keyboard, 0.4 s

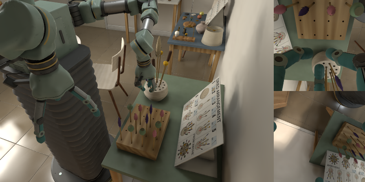R -203 364 329, 0 100 0, 45 0 89, 142, tips 0 -82 147, 71 41 147, -71 41 147. L 32 588 691, 11 99 10, -98 12 -16, 25, tips 0 21 146, 18 -10 146, -18 -10 146. Base. Camera 862, -2 66 75, 100 4 0

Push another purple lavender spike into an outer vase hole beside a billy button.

L> d5 f12 s46 k5 j3
